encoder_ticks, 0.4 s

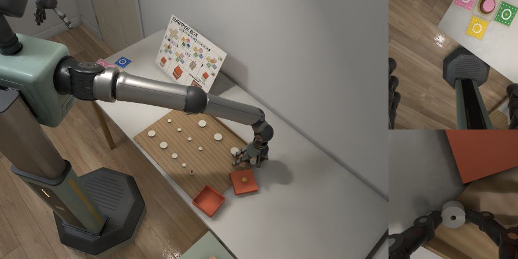R joints 63 78 -124 35 -40 42 -36, 247 -836 27, 1 1 -100, -26 97 1, 23, tips 0 -21 145, 23 90 139, 0 20 147, -23 86 142. L joints 131 39 -108 118 -84 32 -105, 449 182 396, 0 0 -100, 0 -100 0, 126, tips 0 76 145, 23 -74 147, 0 -74 147, -23 -74 147. Torso joints 807. Base. Camera -494 -779 1252, 55 17 -82, 31 -95 1
2762,2931,638,2441,1596,2525,1639,23,0,-21,145,23,90,139,0,20,147,-23,86,142,3544,2493,818,3386,1096,2413,854,126,0,76,145,23,-74,147,0,-74,147,-23,-74,147,807,0,0,2048

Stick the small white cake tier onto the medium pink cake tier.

2881,2976,631,2487,1481,2462,1552,9,0,-16,144,23,88,140,0,13,145,-23,90,139,3544,2494,818,3387,1096,2413,855,126,0,76,145,23,-74,147,0,-74,147,-23,-74,147,807,0,0,2048
